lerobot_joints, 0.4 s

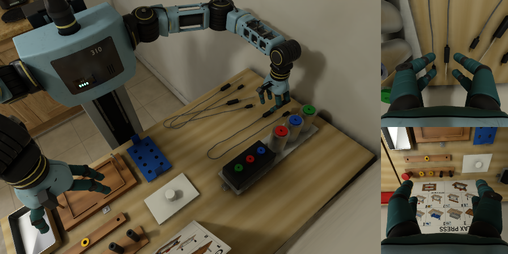R joints 129 27 -116 67 -56 98 125, 539 -184 316, 0 0 -100, 0 100 0, 112, tips 19 -66 131, 19 66 131, -19 66 131, -19 -66 131. L joints 75 74 -74 79 86 -90 3, 478 496 84, 0 0 -100, -100 2 0, 32, tips 19 24 131, 19 -24 131, -19 -24 131, -19 24 131. Torso joints 697. Base. Camera 834 -44 776, -53 27 -81, 56 82 -9
{"right_j1.pos": 129.1, "right_j2.pos": 26.6, "right_j3.pos": -115.8, "right_j4.pos": 66.8, "right_j5.pos": -56.1, "right_j6.pos": 98.3, "right_j7.pos": 124.7, "right_grip.pos": 100, "right_thumb_x.pos": 18.6, "right_thumb_y.pos": -65.8, "right_thumb_z.pos": 131.2, "right_index_x.pos": 18.6, "right_index_y.pos": 65.7, "right_index_z.pos": 131.2, "right_middle_x.pos": -18.6, "right_middle_y.pos": 65.7, "right_middle_z.pos": 131.2, "right_ring_x.pos": -18.6, "right_ring_y.pos": -65.7, "right_ring_z.pos": 131.2, "left_j1.pos": 74.6, "left_j2.pos": 74.2, "left_j3.pos": -73.9, "left_j4.pos": 79.5, "left_j5.pos": 85.7, "left_j6.pos": -90.2, "left_j7.pos": 3.3, "left_grip.pos": 28, "left_thumb_x.pos": 18.6, "left_thumb_y.pos": 23.9, "left_thumb_z.pos": 131.2, "left_index_x.pos": 18.6, "left_index_y.pos": -23.9, "left_index_z.pos": 131.0, "left_middle_x.pos": -18.6, "left_middle_y.pos": -24.0, "left_middle_z.pos": 131.0, "left_ring_x.pos": -18.6, "left_ring_y.pos": 23.9, "left_ring_z.pos": 131.0, "t1.pos": 697.3, "forward.pos": 0.0, "left.pos": 0.0, "turn_left.pos": 0.0}

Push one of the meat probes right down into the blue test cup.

{"right_j1.pos": 129.1, "right_j2.pos": 26.6, "right_j3.pos": -115.8, "right_j4.pos": 66.7, "right_j5.pos": -56.1, "right_j6.pos": 98.3, "right_j7.pos": 124.7, "right_grip.pos": 100, "right_thumb_x.pos": 18.6, "right_thumb_y.pos": -65.8, "right_thumb_z.pos": 131.2, "right_index_x.pos": 18.6, "right_index_y.pos": 65.7, "right_index_z.pos": 131.2, "right_middle_x.pos": -18.6, "right_middle_y.pos": 65.7, "right_middle_z.pos": 131.2, "right_ring_x.pos": -18.6, "right_ring_y.pos": -65.7, "right_ring_z.pos": 131.2, "left_j1.pos": 72.6, "left_j2.pos": 74.6, "left_j3.pos": -74.6, "left_j4.pos": 79.5, "left_j5.pos": 85.9, "left_j6.pos": -87.6, "left_j7.pos": 2.5, "left_grip.pos": 29, "left_thumb_x.pos": 18.6, "left_thumb_y.pos": 23.3, "left_thumb_z.pos": 131.1, "left_index_x.pos": 18.6, "left_index_y.pos": -24.4, "left_index_z.pos": 131.3, "left_middle_x.pos": -18.6, "left_middle_y.pos": -24.4, "left_middle_z.pos": 131.3, "left_ring_x.pos": -18.6, "left_ring_y.pos": 24.4, "left_ring_z.pos": 131.3, "t1.pos": 697.3, "forward.pos": 0.0, "left.pos": -0.1, "turn_left.pos": 0.0}
